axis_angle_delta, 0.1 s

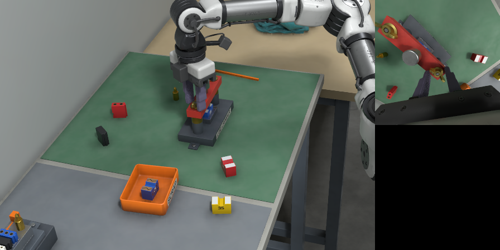R 698 -86 110, 0 1 -100, -88 48 0, 34. Base. Camera 167 994 932, 37 -71 -59, -91 -40 -8

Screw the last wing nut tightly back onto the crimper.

position: 0.0 0.0 0.2; rotation: -0.03 0.04 -1.00 0.4
base: 0.0 0.0 0.0
